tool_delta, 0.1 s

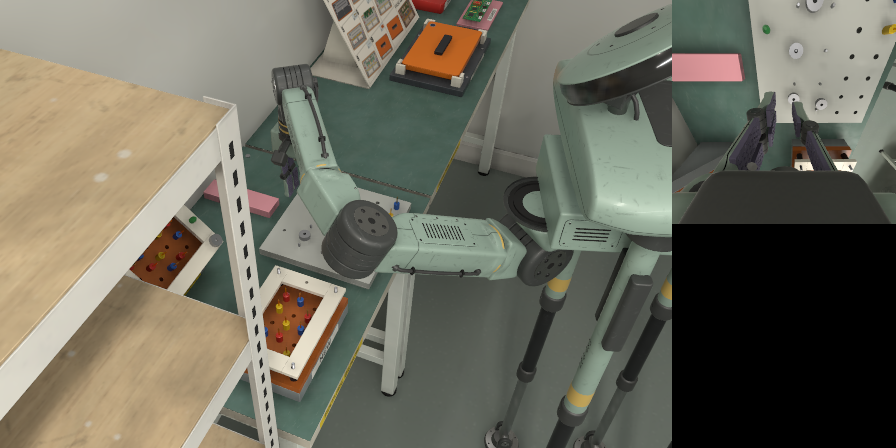R -81 977 1094, 0 100 -1, 92 -1 -40, 21. Base. Camera 1094, 0 71 71, 100 0 0

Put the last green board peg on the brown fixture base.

R552485500501500500500 B500500500
